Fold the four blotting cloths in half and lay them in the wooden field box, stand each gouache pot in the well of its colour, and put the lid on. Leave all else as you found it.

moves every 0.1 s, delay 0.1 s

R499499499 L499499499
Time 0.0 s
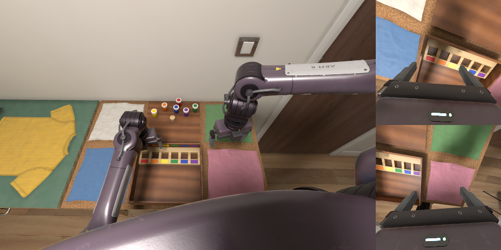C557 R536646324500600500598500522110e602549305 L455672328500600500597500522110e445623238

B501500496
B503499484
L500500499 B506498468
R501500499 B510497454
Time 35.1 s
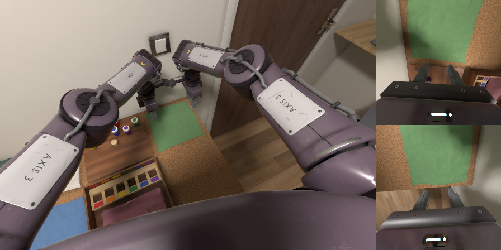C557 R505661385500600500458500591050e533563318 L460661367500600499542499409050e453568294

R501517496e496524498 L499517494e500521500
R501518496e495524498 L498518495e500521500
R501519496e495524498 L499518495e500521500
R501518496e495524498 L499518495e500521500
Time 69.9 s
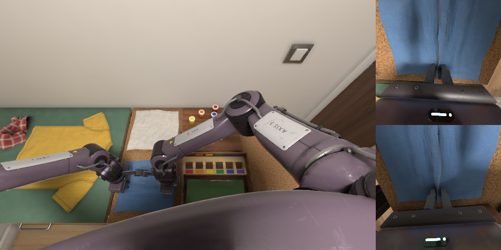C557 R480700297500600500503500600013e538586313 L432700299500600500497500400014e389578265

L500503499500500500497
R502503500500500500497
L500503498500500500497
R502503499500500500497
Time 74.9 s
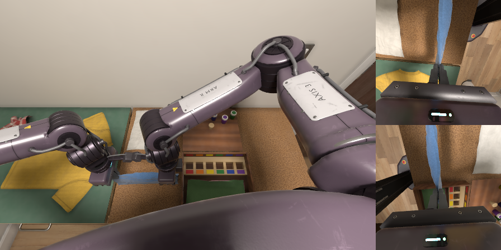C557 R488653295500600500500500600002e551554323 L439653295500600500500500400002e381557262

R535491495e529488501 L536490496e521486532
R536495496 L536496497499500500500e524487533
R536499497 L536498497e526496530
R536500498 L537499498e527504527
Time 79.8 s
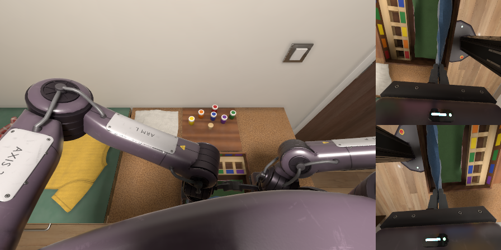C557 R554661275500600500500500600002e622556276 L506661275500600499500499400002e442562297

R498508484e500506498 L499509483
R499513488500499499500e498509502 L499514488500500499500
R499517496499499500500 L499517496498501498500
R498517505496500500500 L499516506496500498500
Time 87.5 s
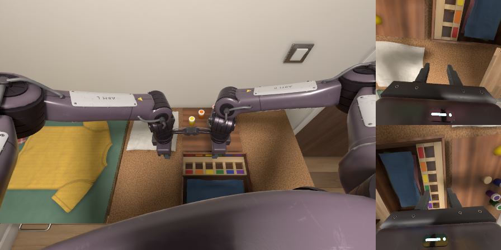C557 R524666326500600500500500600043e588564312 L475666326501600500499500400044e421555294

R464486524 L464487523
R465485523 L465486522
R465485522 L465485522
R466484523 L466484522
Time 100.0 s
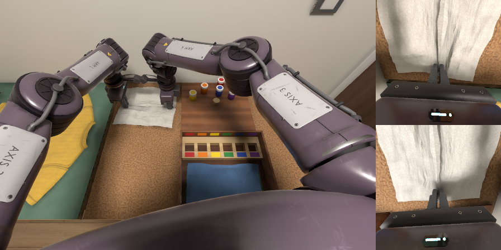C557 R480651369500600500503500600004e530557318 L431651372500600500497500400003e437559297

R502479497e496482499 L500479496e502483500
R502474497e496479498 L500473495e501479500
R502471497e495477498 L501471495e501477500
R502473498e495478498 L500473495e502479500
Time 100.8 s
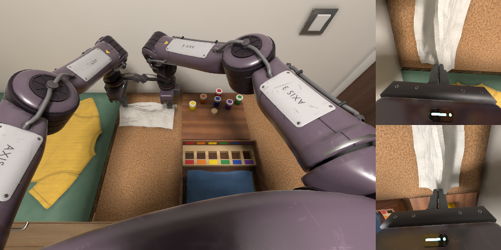C557 R481649369500600500503500600002e531555319 L431649372500600500497500400002e436558297

R502478497e494482498 L501478495e503483500
R502478498e494482498 L500478495e504483500
R502478498e493481497 L500478495e504483500
R501478497e493481497 L501478495e504482500
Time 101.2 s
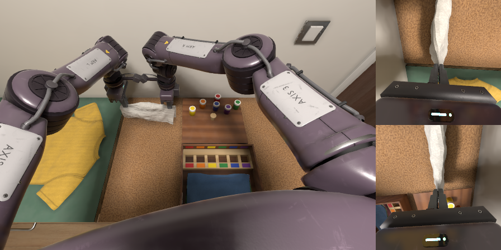C557 R481649369500600500503500600002e531557319 L431649372500600500497500400002e436559297

R501477497e493481497 L501477495e504482500
R501478497e493481497 L500477495e504482500
R502477498e493480498 L500476495e503481500
R502477498e493481498 L500477495e504481500
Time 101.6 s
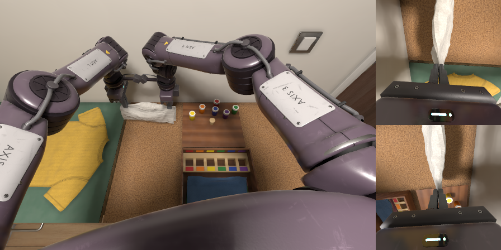C557 R481649369500600500503500600002e531555319 L432650371500600500497500400002e436558296

R502479497e493482497 L500478496e504483500
R502483497e492484497 L501482495e506487500
R501488497e491489496 L501487495e506491500
R501493497 L501493495
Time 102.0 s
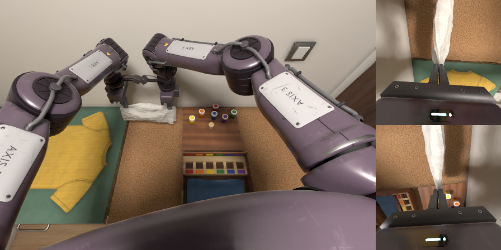C557 R481651369500600500503500600002e530557318 L431651372500600500497500400002e437559296

hold
R502498498
hold
hold
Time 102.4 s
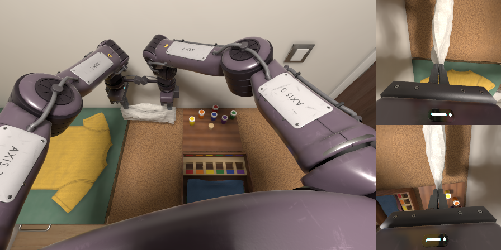C557 R481651369500600500503500600002e531556318 L432652371500600500497500400002e437559296

hold
hold
hold
hold
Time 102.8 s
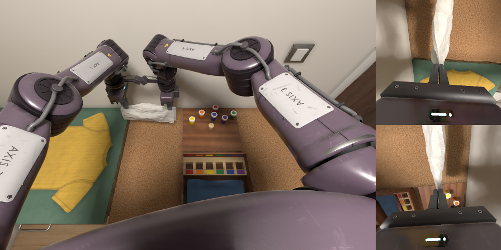C557 R481651369500600500503500600002e531556318 L432651372500600500497500400002e437559296

hold
hold
hold
hold
hold
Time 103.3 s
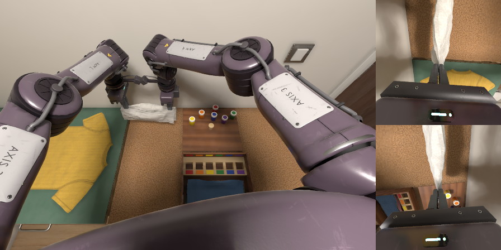C557 R481651369500600500503500600002e531556318 L432651372500600500497500400002e437559296

hold
hold
R501499493 L499500489500499500500
R501499487 L500499483
R502498479500499500500 L501497475500499499500
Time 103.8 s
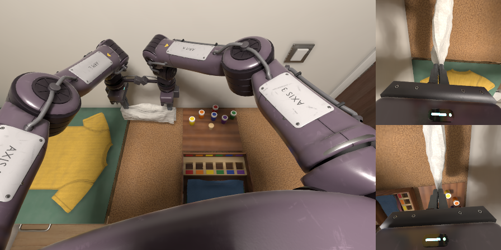C557 R480651368500600500503500600002e533556319 L431652370499600500497500400002e431556296

R503497473499498500500 L502496467499499499500
R504497468 L504495463499499500500
R506497465500499500500 L507496461500499500500
R509497465500499500500 L510497461
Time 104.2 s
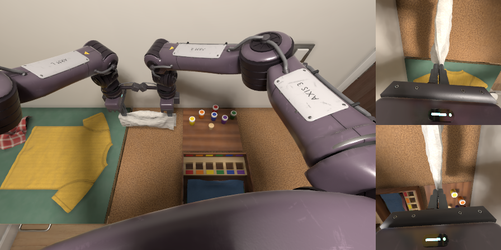C557 R482650358500600500501500600002e541555321 L432650359500600500499500400002e415551291

R510498465499499500500e517494502 L511497461
R511499465e513489502 L512498462
R512498465e515491501 L513499463
R515498465 L515498464499499500500
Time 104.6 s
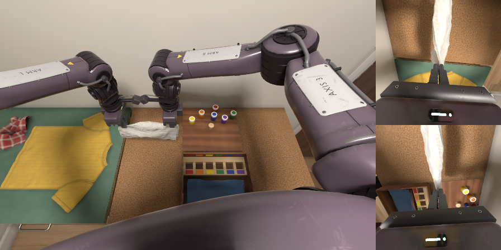C557 R486650341500600500500500600002e552551323 L437649341500600501499501400002e399548283

R519498466 L518498465
R522498467 L521498467
R523498468 L523498468
R524499470 L524499470
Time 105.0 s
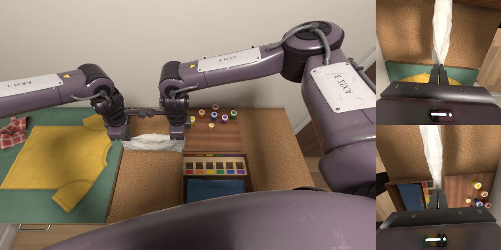C557 R494649327500600500500500600002e563551322 L444649326500600500500500400002e395549280

R525499471 L525499471
R526499471e520497496 L526499471
R526499472e520498495 L526499472
R527499473e523500494 L527499473
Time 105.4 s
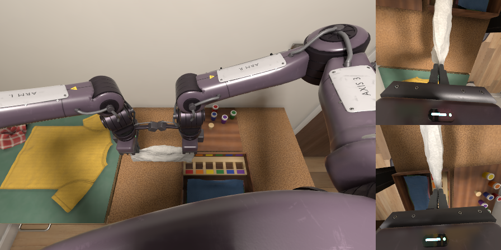C557 R504649314500600500500500600002e573551320 L455649314500600500500500400002e397550281

R529500474 L529499474e513505510
R531499477 L531500476e518503513
R532499479 L532500479
R533500480 L533500481e525498516
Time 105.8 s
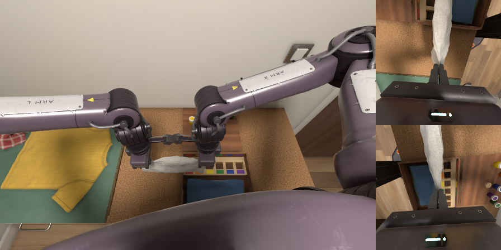C557 R517649304500600500500500600002e585551316 L468649303500600500500500400002e404553286

R533500482 L534499482e529493517
R534500483 L534499483e530499515
R534499484 L534499484e529504513
R534499484e537506468 L534499484e532504511
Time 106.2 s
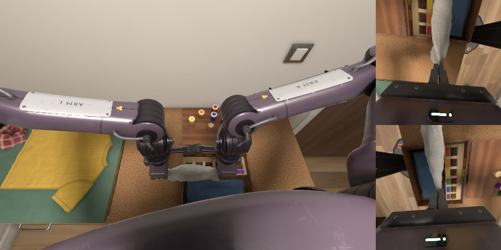C557 R532649296499600499500501600002e600551306 L482649296500600500500500400002e417552293

R534500484e538505463 L534499483e535495512
R535501485 L534501485e538493510
R534503487 L534504487
R530507484500500499500 L530507484
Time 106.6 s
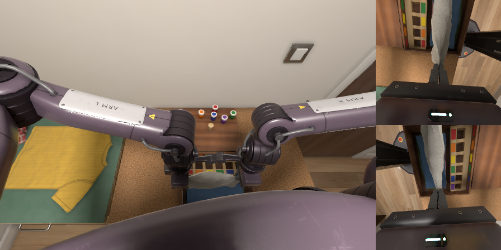C557 R545649291499600499500501600002e613552292 L496649290500600500500500400002e429550297

R524512479 L523511479
R513517475 L513517476
R504520474 L504521474
R499517479 L498518478500500499500
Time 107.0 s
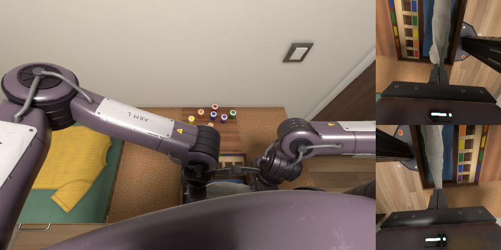C557 R555655281500600499500501600002e622554276 L506655281499600500500500400002e441557298

R497511486 L497511485
R498506492 L498505493
L499502497
hold
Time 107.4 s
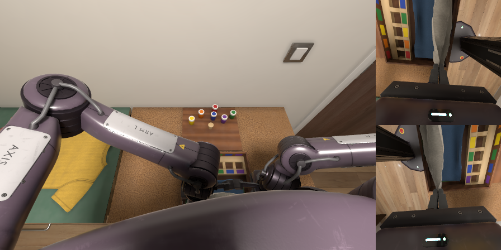C557 R555660276500600499500501600002e622555277 L506659276500600500500500400002e442560298

R499499499501500500500
hold
hold
hold
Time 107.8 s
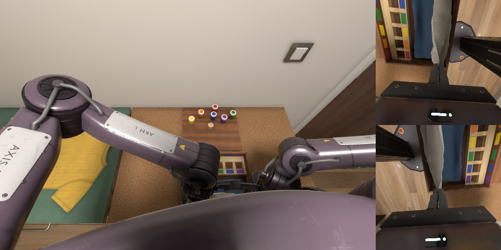C557 R555660276500600500500500600002e622555276 L506659276500600500500500400002e442560298

hold
hold
R497500500
R496500501 L499500500
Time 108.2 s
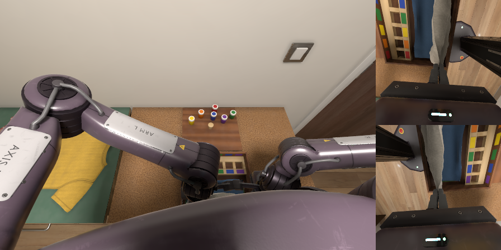C557 R555660276500600500500500600002e621555277 L506659276500600500500500400002e442560298

L499500500
hold
hold
hold
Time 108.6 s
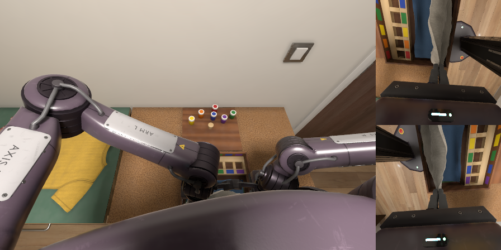C557 R554660277500600500500500600002e621555278 L506660276500600500500500400002e442560297

hold
hold
hold
hold
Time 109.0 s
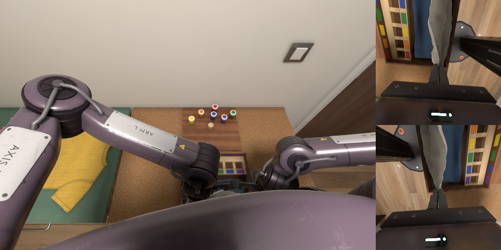C557 R554660277500600500500500600002e621555278 L506660276500600500500500400002e442560298

hold
hold
hold
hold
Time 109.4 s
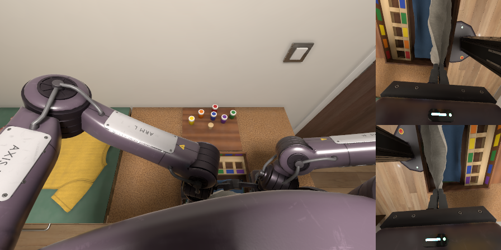C557 R554660277500600500500500600002e621555278 L506660276500600500500500400002e442560298

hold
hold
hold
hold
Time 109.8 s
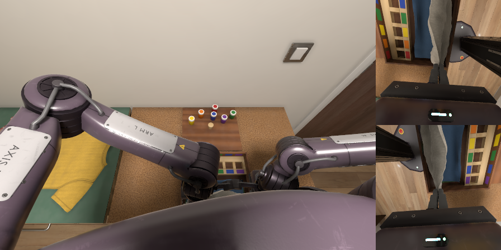C557 R554660277500600500500500600002e621555278 L506660276500600500500500400002e442560298

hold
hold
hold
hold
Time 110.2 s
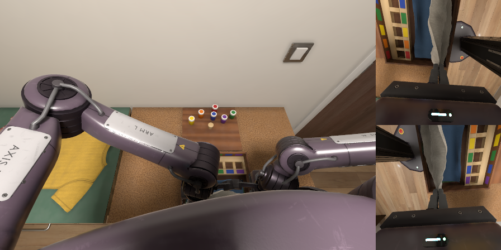C557 R554660277500600500500500600002e621555278 L506660276500600500500500400002e442560298

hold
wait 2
R499502497 L499502498
R500505496 L499505496
R500509492e502505495 L499510493
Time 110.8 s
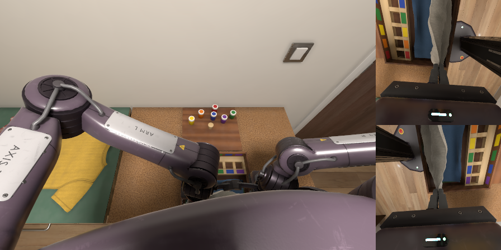C557 R554661276500600500500500600002e621556278 L506661275500600500500500400002e443561297

R500512488500500501500 L499513490501501500500
R500512483 L499512486
R500510482 L500510483500500500500
R499509486500500500500 L499509486
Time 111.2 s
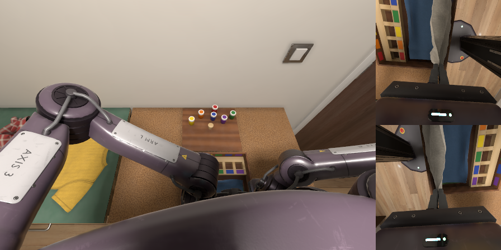C557 R554666271500600500500500600002e621558276 L506666271500600500499500400002e444564297

R499509493499500500500 L499510493499500500500
R498509504497500500500 L499509504497500499500
R499507513496500500500 L499507513496500498500
R499506518495500500500 L499507518495500497500
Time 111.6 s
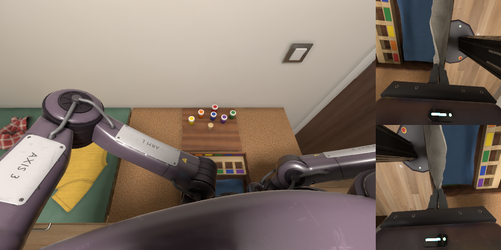C557 R554671272499600496500504600002e620561280 L506671272501600497499497400002e443567296

R499507517494500500500 L499507518494500497500e490499500
R499508516494500499500 L500507515494499497500e492499500
R500508515493500499500 L500508515494499497500
R499508515493500500500 L499509515493500497500
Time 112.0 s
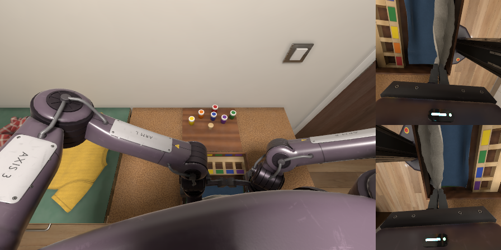C557 R554675279500599486500514599002e616562286 L506674279505599487500487401002e439568296

R499509515493500500500 L499509515493500497500
R499509515493500500500 L499510515493499497500
R499510515494500500500 L499510515494499497500
R500510515494500500500 L499510515494499497500
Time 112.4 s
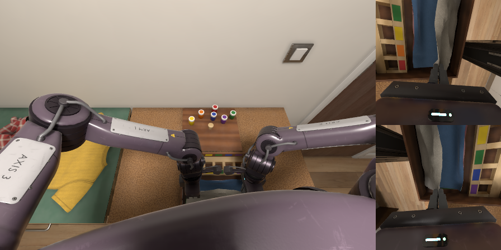C557 R554678285500597477500523597002e613564291 L506678285509597478500478403002e438569295

R499511513494500500500 L500511514494499497500
R499511513494500500500 L500511513494499497500
R499511513494500500500 L499511513494499497500
R499512514494500500500 L499512513494499498500
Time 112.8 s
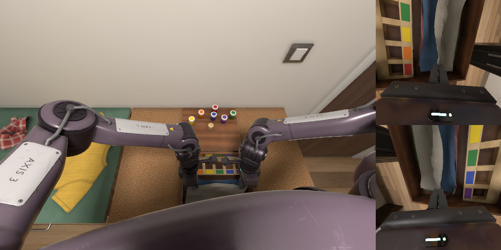C557 R554684293499594467500533594002e606568297 L506684293514594468500467405002e440574294

R500513513494500500500 L499512513494499498500
R500512512494500500500 L499512512494499498500
R499511511495500500500 L499512511495499498500e519515494
R499508507496499500500 L499509507496500498500e516513493
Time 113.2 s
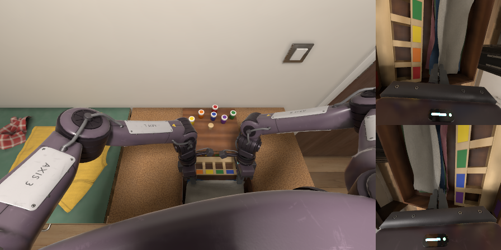C557 R554690298499591459500541591002e599572302 L506690299517590459500459409002e447579292

R499505503497499499500 L499505503498500498500
R500502501499500499500
hold
R500499499 L500499499
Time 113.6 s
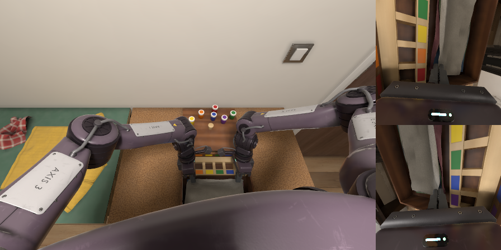C557 R555691300500590456500544590002e597573304 L506692300519589458499457410002e448581291

hold
hold
hold
hold
R499499499500500500518 L499499499499500500518
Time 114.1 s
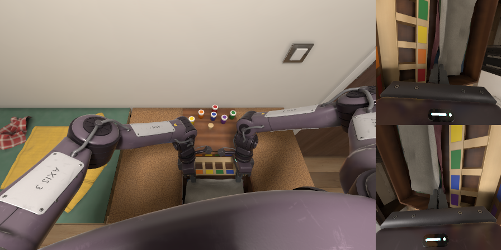C557 R554691300500590456500544590002e596573304 L506692300519589458499457410002e449581291

hold
L499499498
hold
hold
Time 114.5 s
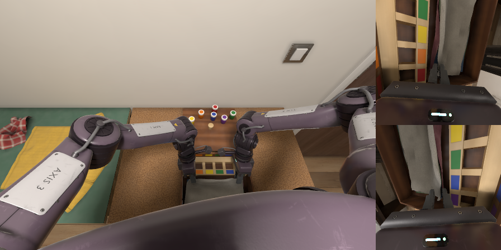C557 R554691300500590456500544590020e596573304 L506692300519588457499456410019e449581290

hold
L499499499
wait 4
L499499498
hold
L499499498
hold
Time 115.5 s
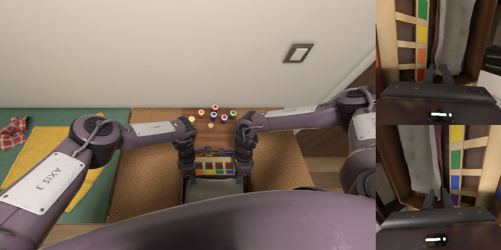C557 R554691300500590456500544590020e596573304 L506691300519588457499456410020e449581291

hold
R500497500 L499497500
R500495503 L498495503
R499491506 L498491506500499500500
R499486508 L499486508
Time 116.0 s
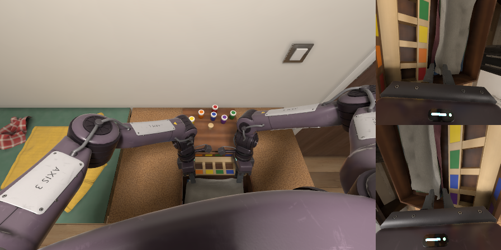C557 R555690301500590456500544590020e597573304 L506690301519588457500456410020e449581291

R499483507 L499483507501500500500
R499481505501500500500 L499481505502500501500
R499481503504500500500 L500481503504500502500
R500481503506500500500 L500481502506501503500
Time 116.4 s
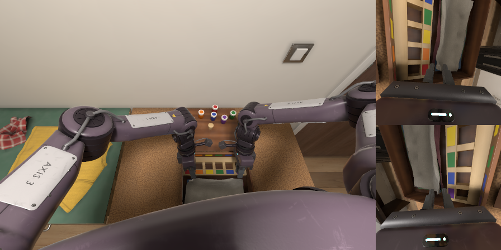C557 R554682304500591459500541591020e600568303 L506682305518590460501459409020e446575293

R500482502508500500500 L499482502508501503500
R499484502509500500500 L499484502509501503500
R499487502509500500500 L499487502509502503500
R499488502509500500500 L499488501508502503500
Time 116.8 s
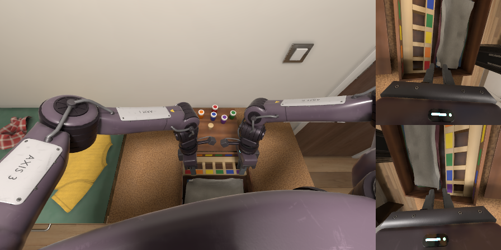C557 R554675306500596471500529596020e606564298 L506675306513595472500471404020e441569295

R500491501506500500500 L499491500506501503500
R500495500504500500500 L499495500504500502500
R499497499 L499498499
hold
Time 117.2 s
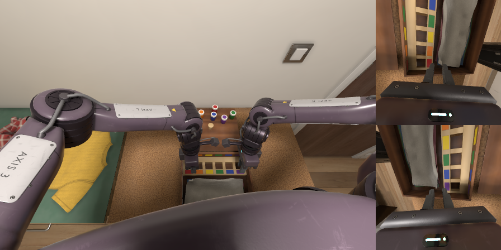C557 R554673307500597477500523597020e609562296 L506673307510597478501478403020e440567296

hold
hold
R499500502501502501524 L496499498501500500540
R498500506502504501500 L492498498501501500540
R496499513504508502500e501496500 L485498498502501501540
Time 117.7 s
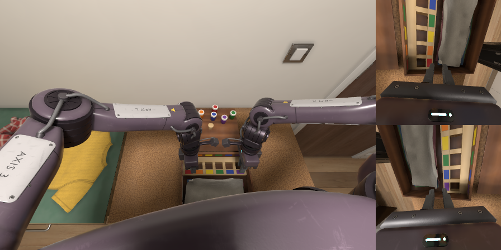C557 R554673308498598478502522598020e609562295 L504673306510597478500478402020e439566296

R493499520506512504500 L478498499503500501540
R493499524507515504500 L475497498503500501540e482491500
R493500525507516504500 L475497498503500501540
R493500526507515504500 L476497498503500502540
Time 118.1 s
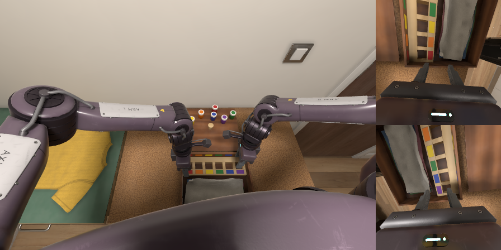C557 R552673316491599486517515597044e610561294 L497672306508598482500481402056e432564296

R493499527507515504500 L476498497503500502540
R494500528507516504500 L476498497503500501530
R493500528507516504500 L476497498503500501500
R493499528506516503500 L477497497502501501500
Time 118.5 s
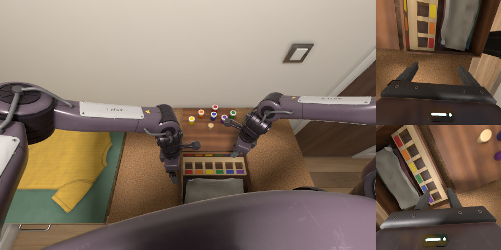C557 R549673330483599501542506591044e611562293 L485671306506599487501487401110e421561294

R493499529506516503500 L478498497502501501500
R494500530506516503500 L478498497503500501500
R494500530505516503500 L478498497503500501500
R494499530505516502500e490503511 L479498496502500501500e488493496
